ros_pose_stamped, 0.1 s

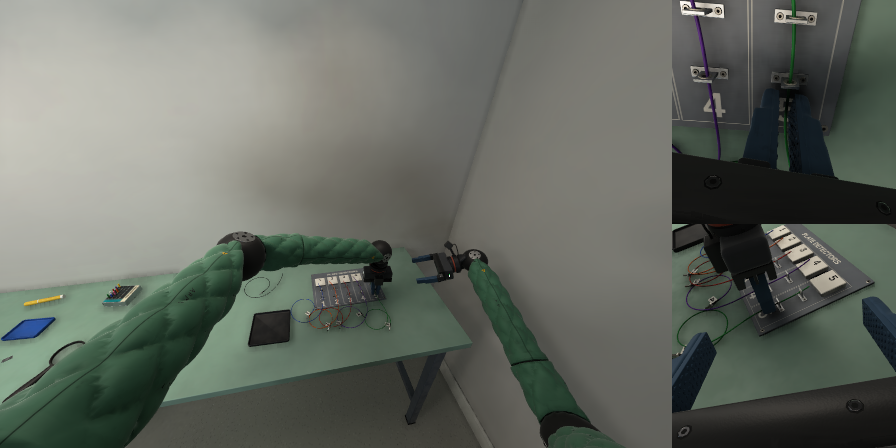R 773 -454 127, 28 90 -34, 96 -30 0, 110. L 784 -290 23, -1 1 -100, -14 -99 0, 9. Base. Camera 154 -23 758, 84 -14 -52, -16 -99 0
right_pose: {position: {x: 0.7725, y: -0.4545, z: 0.1273}, orientation: {x: -0.659, y: -0.485, z: -0.462, w: 0.341}}
right_gripper: {position: 0.1100}
left_pose: {position: {x: 0.7838, y: -0.2899, z: 0.0235}, orientation: {x: -0.998, y: 0.069, z: 0.005, w: 0.003}}
left_gripper: {position: 0.0093}
base: {forward: 0.0000, left: 0.0000, turn_left: 0.000}

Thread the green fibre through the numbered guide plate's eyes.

right_pose: {position: {x: 0.7727, y: -0.4544, z: 0.1273}, orientation: {x: -0.660, y: -0.485, z: -0.462, w: 0.341}}
left_pose: {position: {x: 0.7838, y: -0.2899, z: 0.0233}, orientation: {x: -0.998, y: 0.070, z: 0.004, w: 0.003}}
left_gripper: {position: 0.0243}
base: {forward: 0.0000, left: -0.0001, turn_left: 0.000}
